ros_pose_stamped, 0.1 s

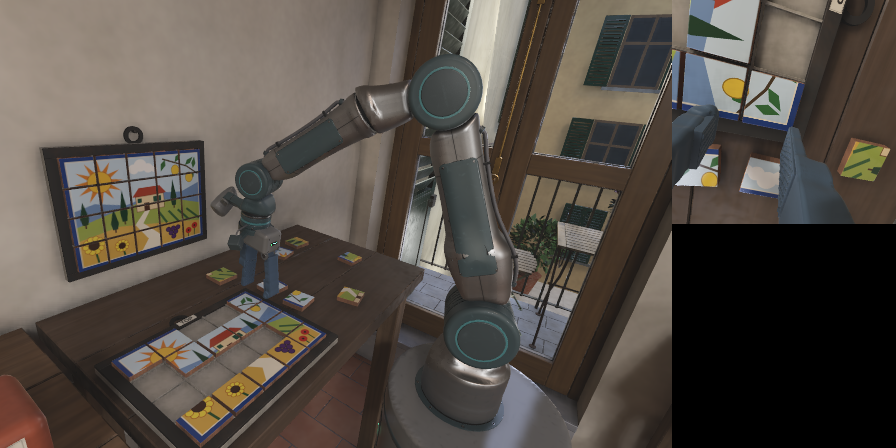R 515 92 918, 11 -1 -99, 99 -9 11, 61. Base. Camera 28 609 1332, 44 -83 -35, -86 -50 10
pose: {position: {x: 0.5150, y: 0.0920, z: 0.9183}, orientation: {x: 0.738, y: 0.673, z: 0.036, w: 0.042}}
gripper: {position: 0.0607}
base: {forward: 0.0000, left: 0.0000, turn_left: 0.000}

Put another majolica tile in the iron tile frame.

pose: {position: {x: 0.5274, y: 0.0452, z: 0.9145}, orientation: {x: 0.743, y: 0.667, z: 0.037, w: 0.047}}
base: {forward: 0.0002, left: 0.0001, turn_left: 0.000}
